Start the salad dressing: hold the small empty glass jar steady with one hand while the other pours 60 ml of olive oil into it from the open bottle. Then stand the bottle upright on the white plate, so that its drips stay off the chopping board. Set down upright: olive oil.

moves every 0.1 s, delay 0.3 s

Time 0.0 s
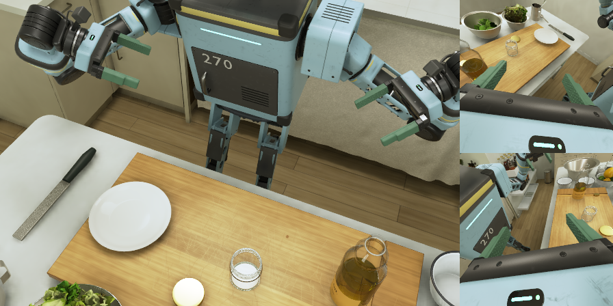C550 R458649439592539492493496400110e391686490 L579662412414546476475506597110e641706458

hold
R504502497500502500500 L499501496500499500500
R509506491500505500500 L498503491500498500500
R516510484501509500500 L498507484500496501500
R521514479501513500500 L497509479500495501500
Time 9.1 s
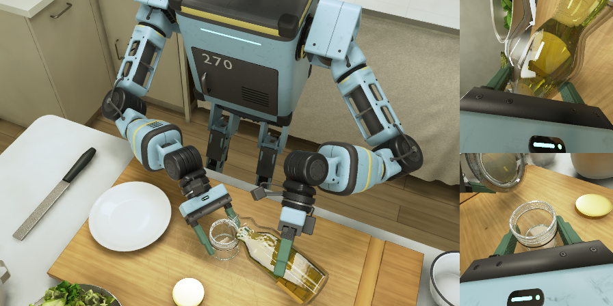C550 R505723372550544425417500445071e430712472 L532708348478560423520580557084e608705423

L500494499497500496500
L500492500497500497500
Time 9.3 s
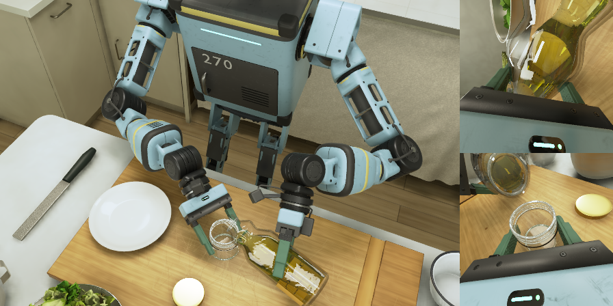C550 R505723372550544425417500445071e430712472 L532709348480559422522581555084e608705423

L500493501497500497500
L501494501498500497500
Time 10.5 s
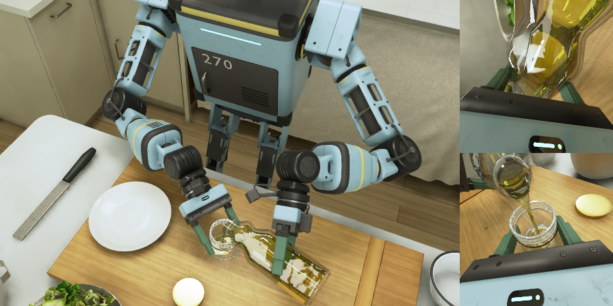C550 R505723372550544425417500445071e430712472 L533706347485555418529582550084e606704422

L499498501500500500500
hold
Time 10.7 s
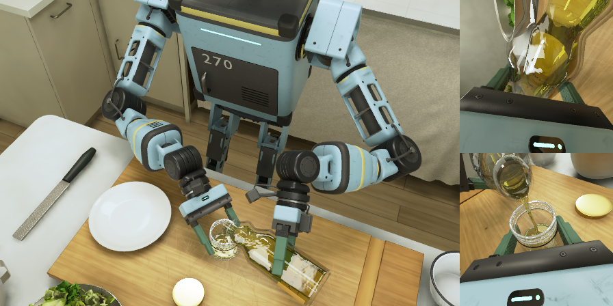C550 R505723372550544425417500445071e430712472 L533706347485555418529582549084e606704422

hold
hold
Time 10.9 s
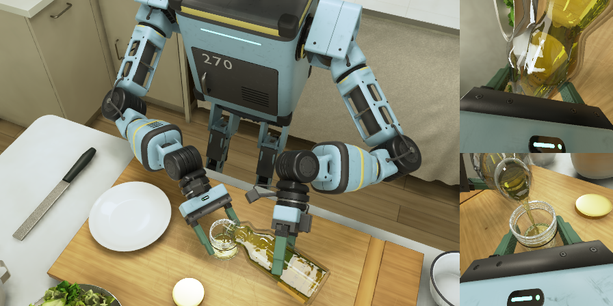C550 R505723372550544425417500445071e430712472 L533706347485555418530582549084e606704422

hold
L500497501
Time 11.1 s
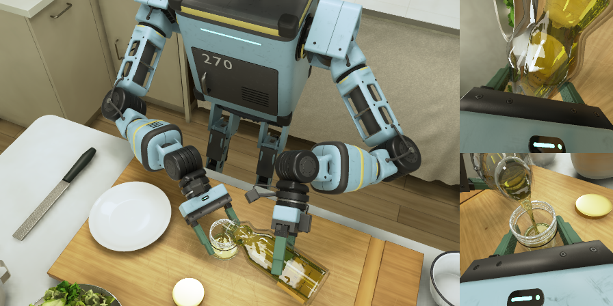C550 R505723372550544425417500445071e430712472 L532706347485555418530582549084e606704422

L500496501499500499500
hold
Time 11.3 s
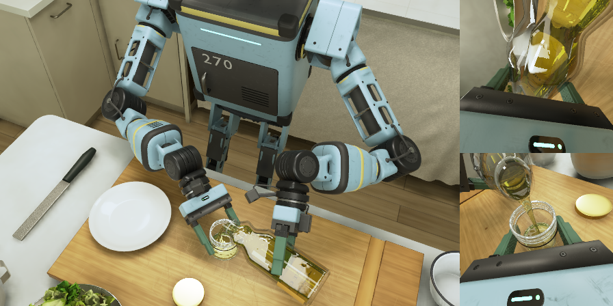C550 R505723372550544425417500445071e430712472 L532706347485555418530582549084e606704422

L500497501
L500497500499500500500
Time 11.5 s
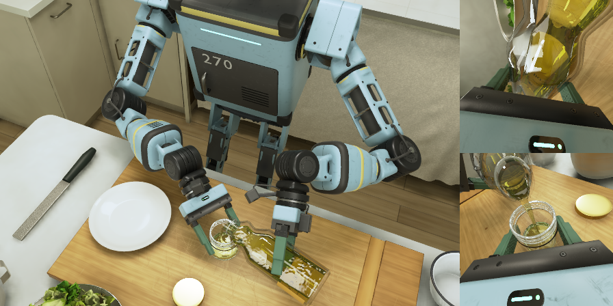C550 R505723372550544425417500445071e430712472 L532706347485555418530582549084e606704422

hold
L500498501
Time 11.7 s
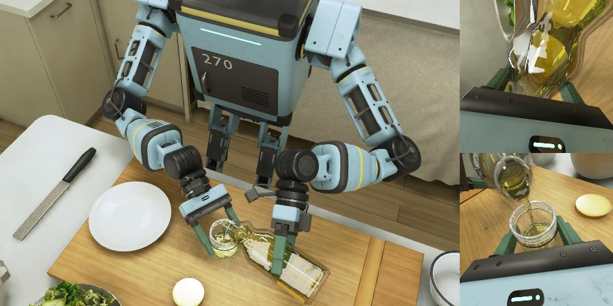C550 R505723372550544425417500445071e430712472 L532706347486555418531582549084e606704421

hold
hold
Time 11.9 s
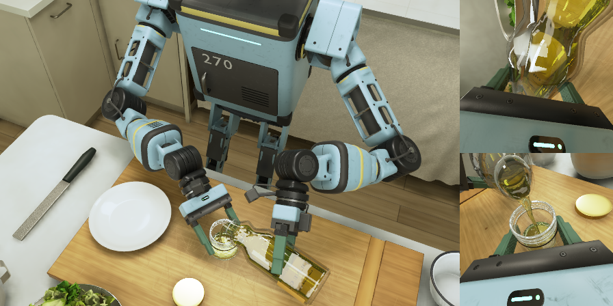C550 R505723372550544425417500445071e430712472 L532705347486554417531582548084e606704421

hold
hold
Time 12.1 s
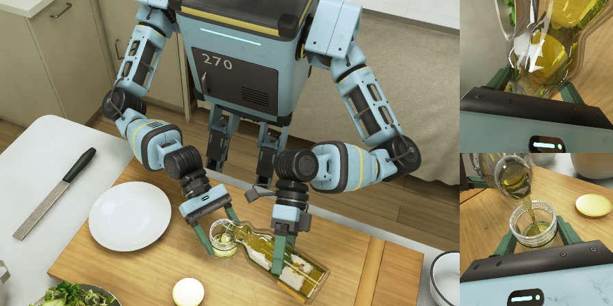C550 R505723372550544425417500445071e430712472 L532705347486554417531582548084e606704421

hold
hold
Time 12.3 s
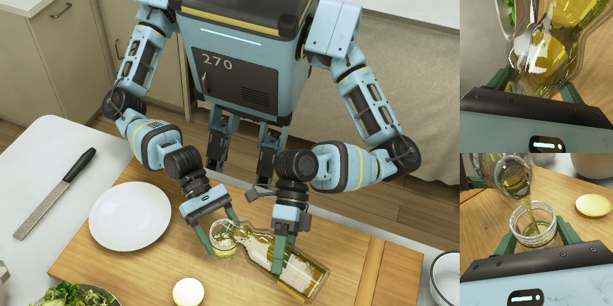C550 R505723372550544425417500445071e430712472 L532706347486554417531582548084e606704421

L500497501499500499500
L500496501
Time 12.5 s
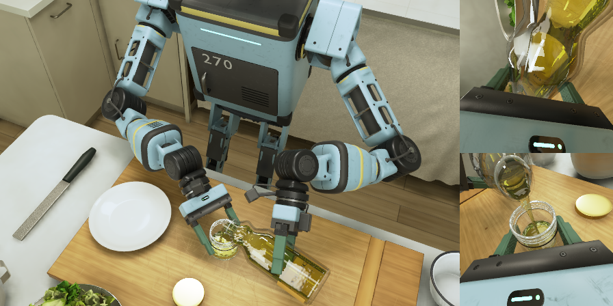C550 R505723372550544425417500445071e430712472 L532706347486554417531582548084e606704421

L500496501499500499500
L500496501499500499500
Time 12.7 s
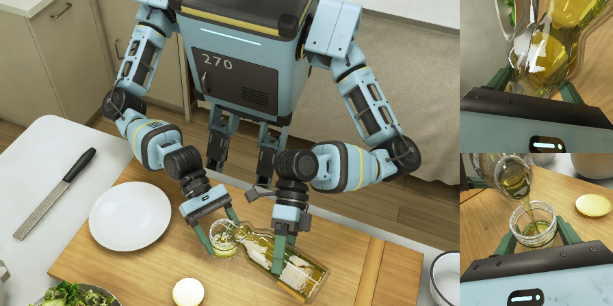C550 R505723372550544425417500445071e430712472 L532706347486554417531582548084e606704421

hold
hold
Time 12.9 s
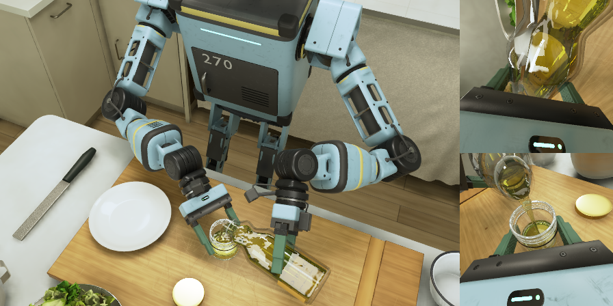C550 R505723372550544425417500445071e430712472 L533705347487554417532582548084e606704421

hold
hold
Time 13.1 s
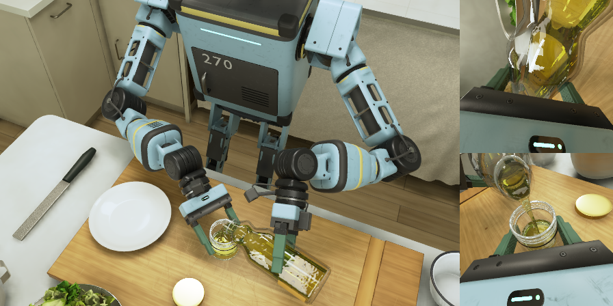C550 R505723372550544425417500445071e430712472 L533705347487553416532582547084e606703421

L500503501502500503500
L500508501505500506500
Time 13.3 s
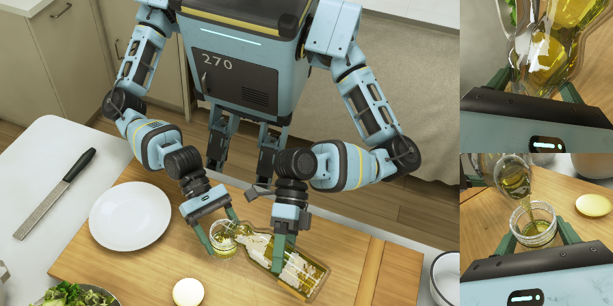C550 R505723372550544425417500445071e430712472 L533705347487553416532582547084e606703421

L500510501506500509500
L499508501506500510500
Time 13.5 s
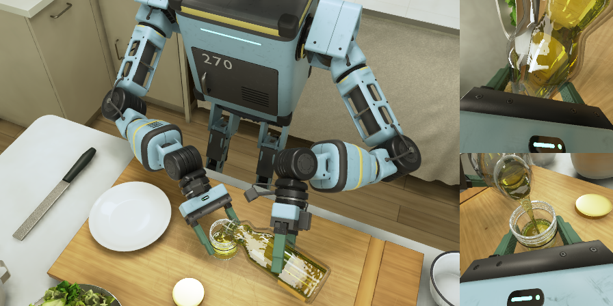C550 R505723372550544425417500445071e430712472 L532705347487554417532582548084e606703421

L499503501506500508500
L499497502504500505500
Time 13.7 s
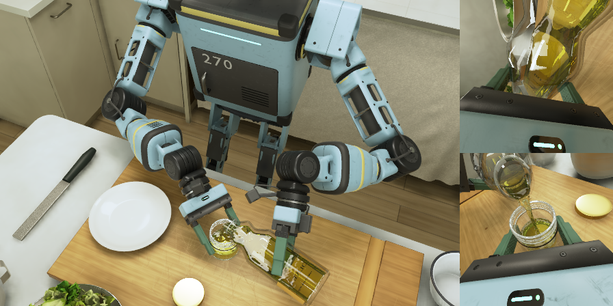C550 R505723372550544425417500445071e430712472 L532707347483557419527581551084e606704422

L499495502502500503500
L500496501501500502500
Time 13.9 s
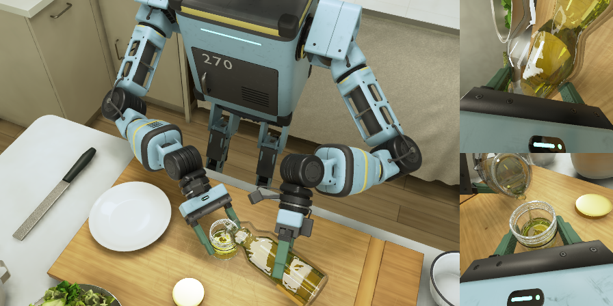C550 R505723372550544425417500445071e430712472 L532709347479559422521581555084e607705423

L500497501501500501500
hold
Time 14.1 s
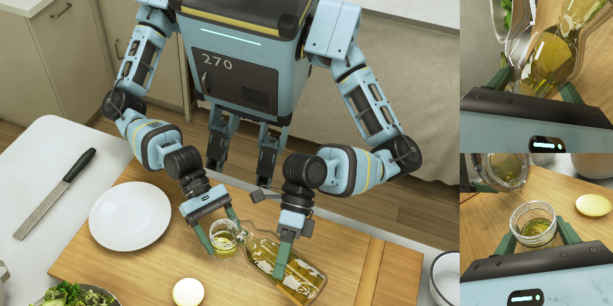C550 R505723372550544425417500445071e430712472 L532709347477560424519580558084e607705423

hold
hold
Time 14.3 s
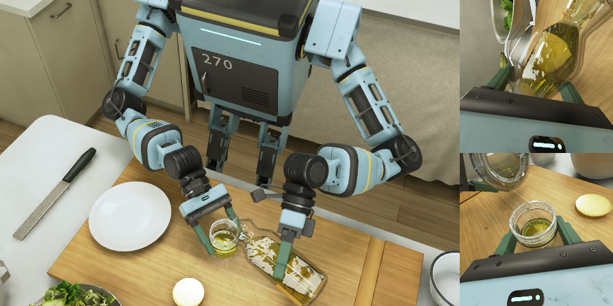C550 R505723372550544425417500445071e430712472 L532708347476561424517579558084e607705423

hold
hold
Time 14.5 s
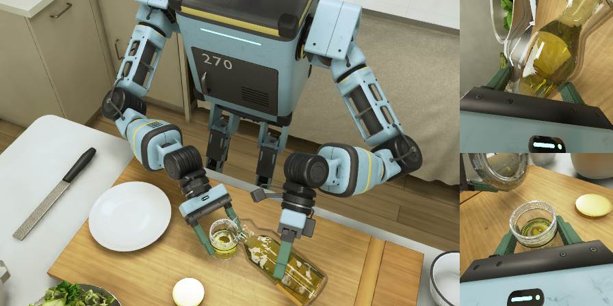C550 R505723372550544425417500445071e430712472 L532708347476561425517579559084e607705423

hold
hold
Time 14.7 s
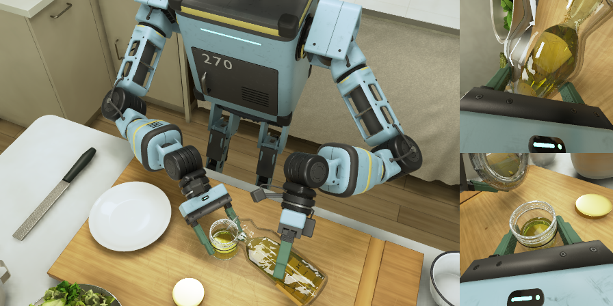C550 R505723372550544425417500445071e430712472 L532708347476561425517579559084e607705423

hold
hold
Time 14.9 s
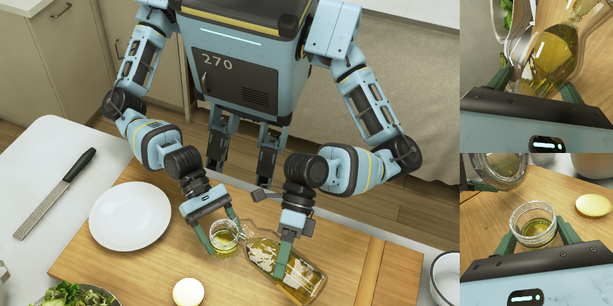C550 R505723372550544425417500445071e430712472 L532708347476561425517579559084e607705423

R498496502 L500498499502500503500
R495491504 L499497498504500506500
